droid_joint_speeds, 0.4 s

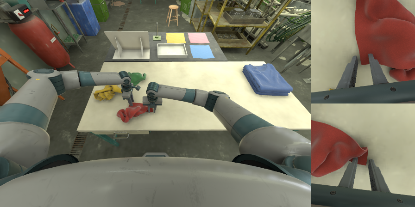R joints 53 14 -83 95 55 -87 76, 507 30 834, 0 6 -100, 4 -100 -6, 30. L joints 72 33 -104 90 76 -68 -36, 584 197 834, -6 1 -100, -99 11 6, 29. Torso joints 848. Base. Head 0 58. Camera 124 1 1558, 53 0 -85, 0 -100 0

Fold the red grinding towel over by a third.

[-0.01, -0.02, 0.01, 0.00, -0.01, 0.02, 0.01, 0.88, 0.00, 0.02, 0.00, 0.04, 0.01, -0.01, 0.02, 0.88, 0.000, 0.000, 0.000, 0.000, 0.00, 0.00]
